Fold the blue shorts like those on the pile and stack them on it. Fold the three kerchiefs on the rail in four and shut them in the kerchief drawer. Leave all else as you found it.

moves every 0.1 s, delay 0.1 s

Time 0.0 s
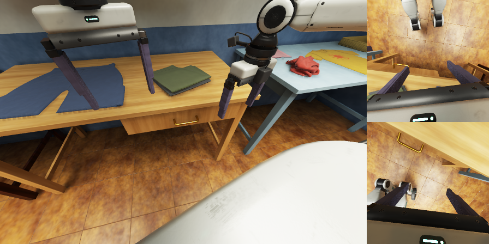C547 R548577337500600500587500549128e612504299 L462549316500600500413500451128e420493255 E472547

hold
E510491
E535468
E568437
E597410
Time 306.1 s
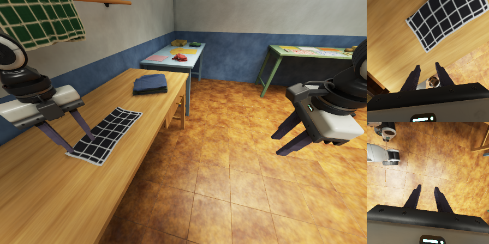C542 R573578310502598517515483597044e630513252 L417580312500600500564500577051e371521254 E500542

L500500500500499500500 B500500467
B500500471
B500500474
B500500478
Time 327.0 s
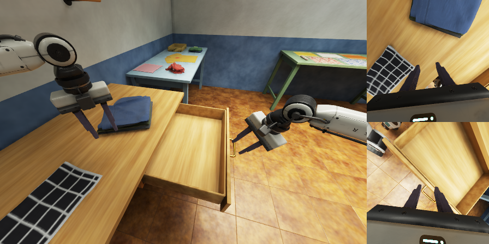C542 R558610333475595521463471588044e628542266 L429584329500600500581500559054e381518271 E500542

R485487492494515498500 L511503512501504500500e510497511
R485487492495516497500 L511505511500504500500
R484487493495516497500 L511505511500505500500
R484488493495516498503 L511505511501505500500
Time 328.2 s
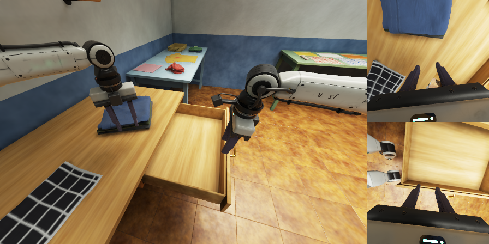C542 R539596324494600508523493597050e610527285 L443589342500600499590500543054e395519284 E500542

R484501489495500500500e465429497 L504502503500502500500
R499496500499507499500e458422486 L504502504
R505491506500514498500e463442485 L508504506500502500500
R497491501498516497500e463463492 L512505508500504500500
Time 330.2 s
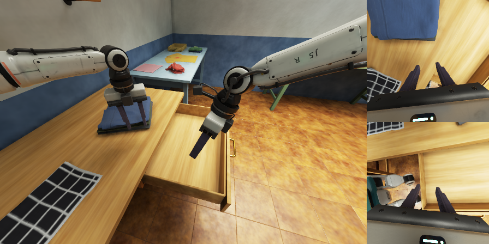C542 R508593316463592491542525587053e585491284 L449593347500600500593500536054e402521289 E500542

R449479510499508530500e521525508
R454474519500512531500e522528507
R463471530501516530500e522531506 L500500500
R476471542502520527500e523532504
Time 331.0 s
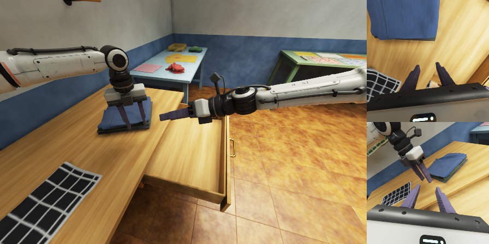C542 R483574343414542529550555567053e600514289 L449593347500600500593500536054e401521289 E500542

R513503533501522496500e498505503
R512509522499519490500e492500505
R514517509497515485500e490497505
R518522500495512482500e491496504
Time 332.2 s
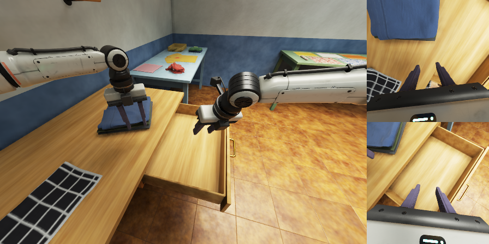C542 R520594338481592535596511524053e603519289 L449593347500600500593500536054e402521289 E500542

R531502464484496489500e510507495
R527499466486495491500e509506495
R523498470487495493500e506504496
R519497475489495494500e505504497
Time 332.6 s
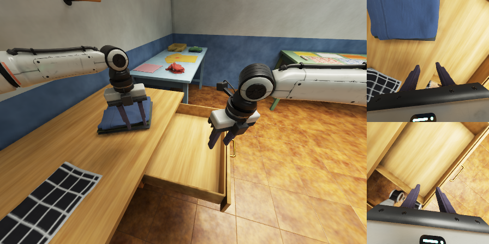C542 R533594322494599513595502530053e607522287 L449593347500600500593500536054e402521289 E500542

R514497480491496496500e503503498
R510498485493497497500e502503499
R507498491496498498500
hold
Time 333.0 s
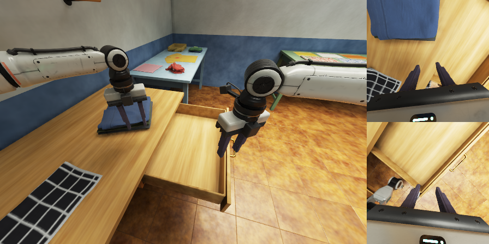C542 R539593314499600501593500536053e609524286 L449593347500600500593500536054e402521289 E500542

hold
hold
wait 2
B500500503
B500500511
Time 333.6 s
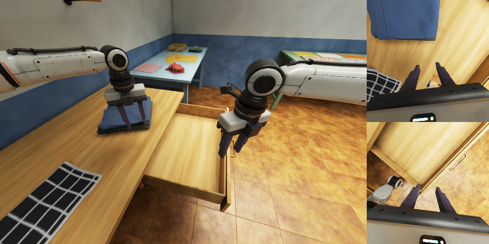C542 R540593314500600500593500536053e610524285 L449593347500600500593500536054e402521289 E500542

B500500521
R499500500 L499500500 B500500531
B500500540
R499500500 L499500500 B500500548
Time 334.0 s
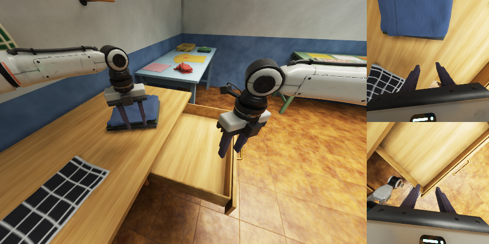C542 R539593314500600500593500536053e611524284 L449593347500600500593500536054e403521291 E500542

B500500556
L499500499 B500500562
L499500499 B500500568
B500500573
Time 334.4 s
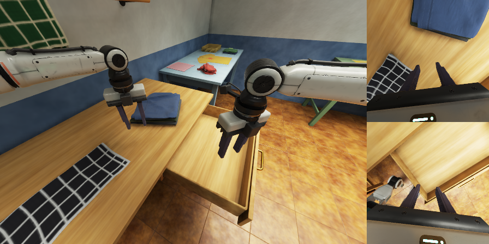C542 R539593314500600500593500536053e611524283 L449593347500600500593500536054e403521292 E500542

B500500577
R499500500 B500500578
B500500579
B500500579
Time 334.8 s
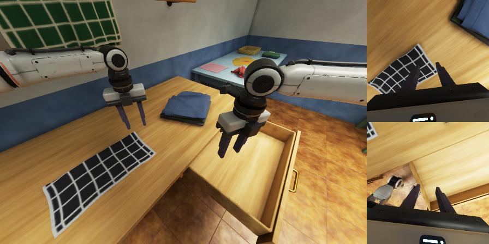C542 R539593314500600500593500536053e611524282 L449593347500600500593500536054e403521292 E500542

B500500578
B500500575
B500500571
R501500500500500500500 L500500500 B500500566
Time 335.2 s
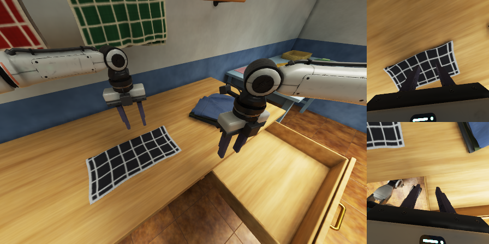C542 R539593314500600500593500536053e611524283 L449593347500600500593500536054e403521292 E500542

B500500560
B500500552
B500500544
L501500500 B500500536
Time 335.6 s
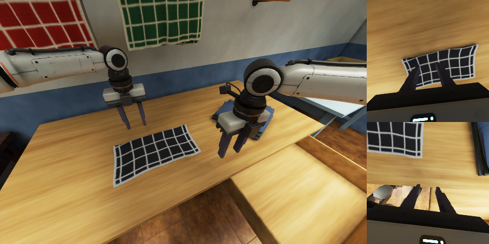C542 R539593314500600500593500536053e610524284 L449593347500600500593500536054e402521291 E500542

B500500527
B500500517
R501500500 L501500501
hold
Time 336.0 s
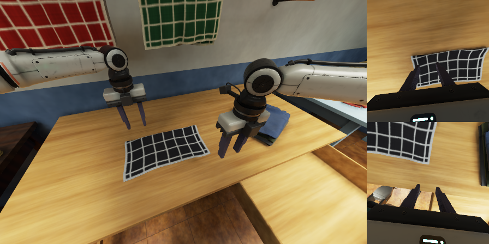C542 R539593314500600500593500536053e609524285 L449593347500600500593500536054e401521289 E500542

R501500500 L501500500
hold
hold
R493500501 L503500501
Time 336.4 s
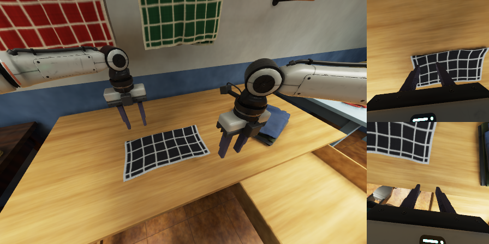C542 R540593314500600500593500536053e609524286 L449593347500600500593500536054e402521289 E500542

R486500503 L506500502
R477501504 L509501504
R471502505 L511502505
R469502506 L512502505
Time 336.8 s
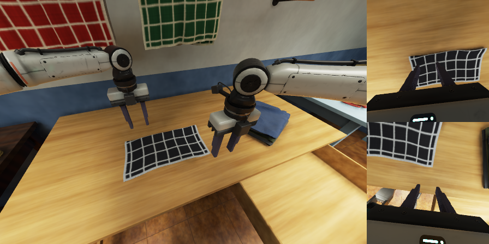C542 R532593315500600500593500536053e604523289 L452593348500600500593500536054e404521291 E500542

R469502506 L512503505
R469504505500501500500 L512504505500501500500
R469505505e470498513 L513504505
R469505506 L513505505
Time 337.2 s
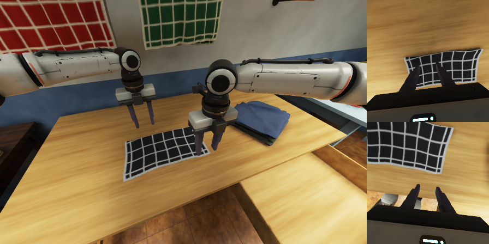C542 R518595317501600499594500535053e592524296 L457594351500600499594501535054e408522293 E500542

R469506506 L512506505
R469508506 L512508505
R470509506 L512509505
R471510506501501501500 L513511505501501500500
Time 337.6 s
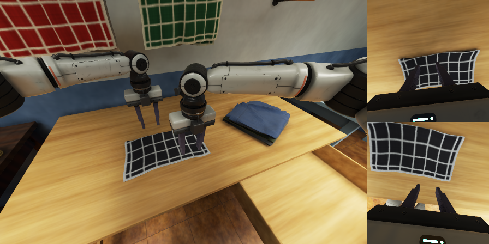C542 R505597319501600499594500535053e579524301 L463598353500600499594501535054e414524296 E500542

R471512506 L512512505
R472514506 L512514505
R473516505500500500500e472507503 L512516505e513506504
R476519505e474508502 L512520504e513507504
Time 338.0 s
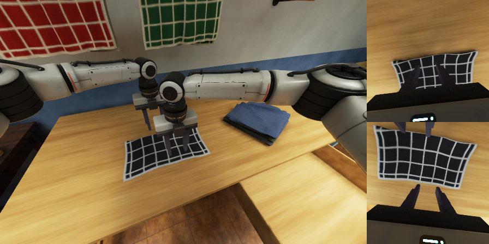C542 R492603322500600500594500534053e566528303 L468603355500600500594500534054e419527298 E500542

R480523505e479511501 L510523504
R486527504 L507527503
R492529502 L504528501
R497524501 L502524501
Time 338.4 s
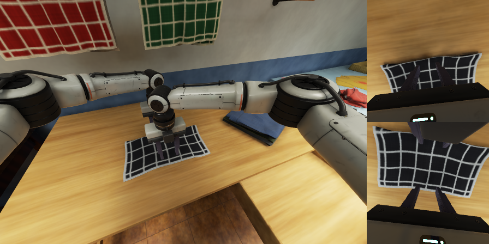C542 R484614323501600499594500534053e556533304 L472614356500600500594500534054e424532300 E500542

R500518500 L501517500
R500509500 L501509500
hold
hold
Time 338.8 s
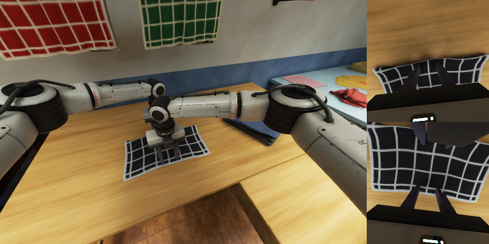C542 R484620324500600500594500534053e555538304 L472620357500600500594500534054e425536301 E500542

hold
R500501500 L499501500
R500502500 L499502500
R500503500 L500503500
R500503500 L500504500
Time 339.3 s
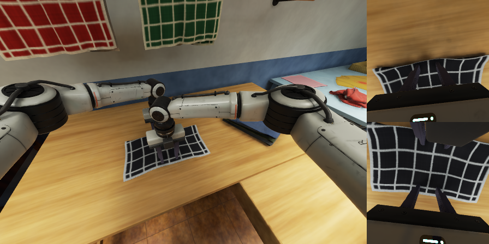C542 R484621324500600500594500534053e555538304 L472621357500600500594500534054e425536301 E500542

R500504500 L500504500
R500504500 L500504500
R500504500500500500497 L500505500500501500497
hold
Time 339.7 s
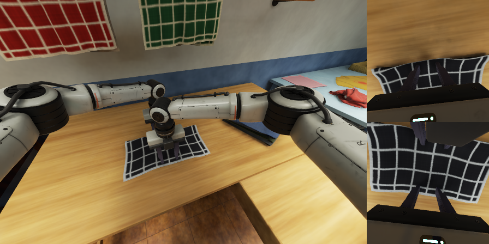C542 R484621324500600500594500534053e555538304 L472621357500600500594500534054e425537301 E500542

R500503500
L500504500499500500497
hold
L500504499500500500500
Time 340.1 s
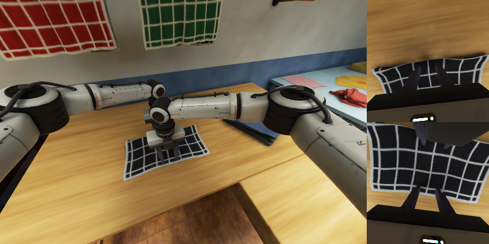C542 R484621324500600500594500534050e555538304 L472621357500600500594500534048e425537301 E500542

R500503500500500500497 L500504499500500500497
hold
L500504500
hold
R500503500500500500496 L500504500500500500497
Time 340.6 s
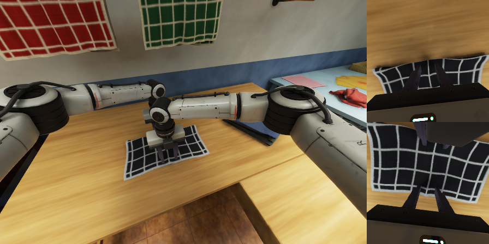C542 R484621324500600500594500534047e555538304 L472621357500600500594500534045e425537301 E500542

hold
hold
hold
R500503500500500500497 L500504500500500500497
hold
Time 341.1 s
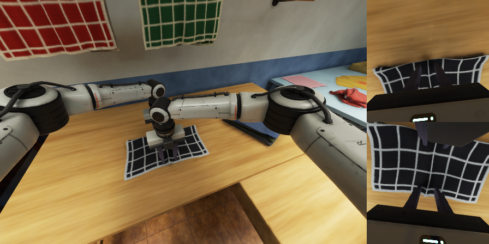C542 R484621324500600500594500534043e555538304 L472621357500600500594500534043e425537301 E500542

R500503500500500500497
hold
R500503500499500500497 L500504500499500500496
hold
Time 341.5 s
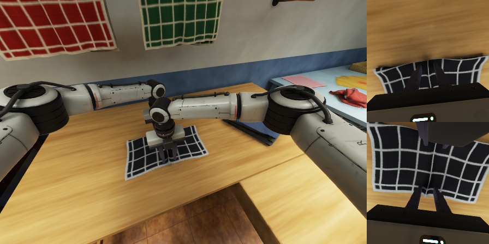C542 R484621324500600500594500534038e555538304 L472621357500600501594500534040e425537301 E500542

hold
hold
R500503500500500500497 L500505500500500500496
hold
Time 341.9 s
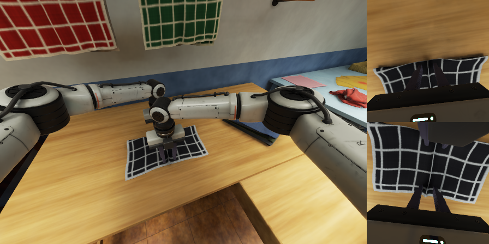C542 R484621324500600500594500534032e555538304 L473621357500600500594500534033e426537301 E500542

L499504499
hold
R500503500500500500497 L500504500500500500496
hold
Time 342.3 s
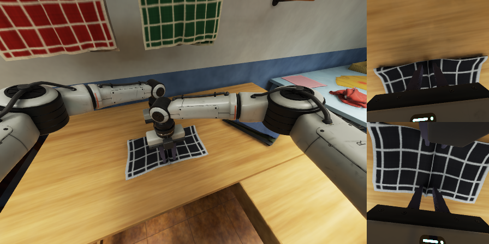C542 R484621324500600500594500534029e555538304 L473621357500600500594500534029e425537301 E500542

R500502500500500500497
hold
R500503500500500500497 L500504499500500500496
hold
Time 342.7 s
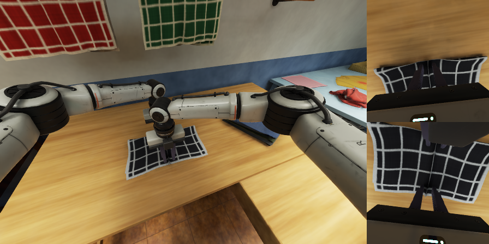C542 R484621324500600500594500534024e555538304 L473621357500600500594500534025e425537301 E500542

hold
L500504500499500500500
R500503500500500500497 L500504500499500500496
R500503500500500500496
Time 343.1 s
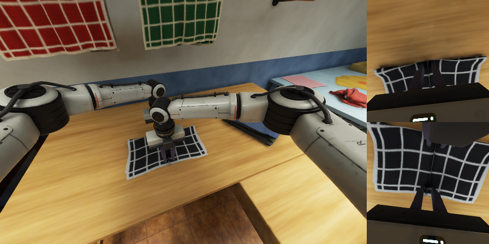C542 R484621324500600500594500534021e555538304 L473621357500600500594500534022e425537301 E500542

hold
hold
R500503500500500500497 L499504499500500500496
R500503500500500500508
hold
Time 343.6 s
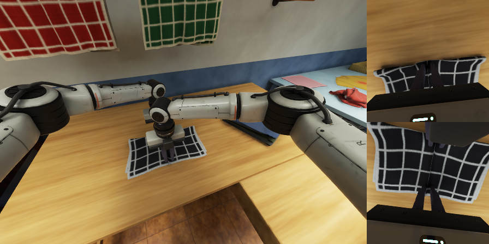C542 R484621324500600500594500534017e555538304 L473621357500600501594500534018e425537301 E500542

hold
R500502500500500500497 L500504500499500500496
hold
R500503500
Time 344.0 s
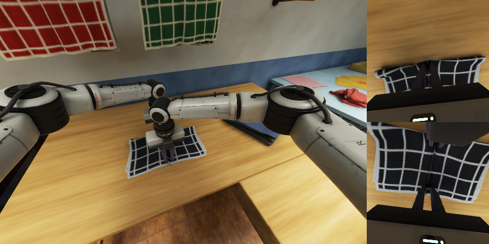C542 R484621324500600500594500534018e555538304 L473621357500600500594500534015e425537301 E500542

hold
R500503500499500500497
hold
R500503500500500499494 L500504499500500500493
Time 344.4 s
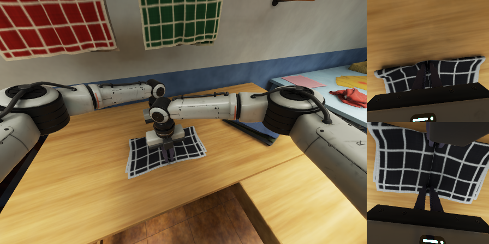C542 R484621324500600500594500534013e555538304 L473621357500600500594500534015e426537301 E500542

R500503500500500499494 L500504499500500500493
R501503500500500500495 L500504500500500500493
L500504500500500500495
R501504500
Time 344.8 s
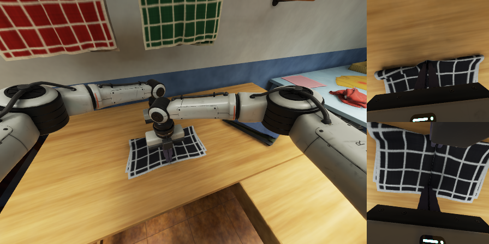C542 R483621324500600500594500534002e554538304 L473621357500600501594500534002e425537301 E500542

hold
hold
R501503500
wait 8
R501500500 L499502500
R501497500 L499498500
R501492500 L499493500499500500500
R500487500 L500488500
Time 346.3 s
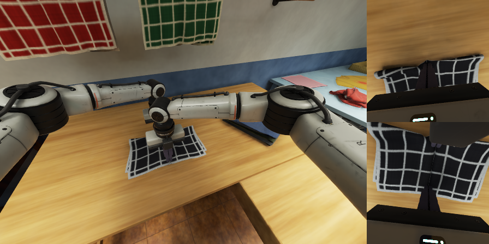C542 R484621323500600500594500534002e555538304 L473621357500600500594500534002e425537301 E500542

R500486500 L500486500
R500487500 L500486500
R501487500 L500486500
R501486500 L500486500
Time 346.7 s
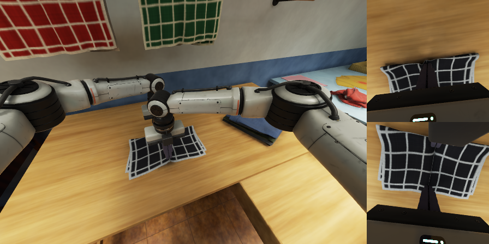C542 R484615323500600500594500534002e555535304 L473615357500600500594500534002e424534300 E500542

R500486500 L499487500
R500487500 L499487500499501501500
R501490500 L500489500
R501493500 L500493500
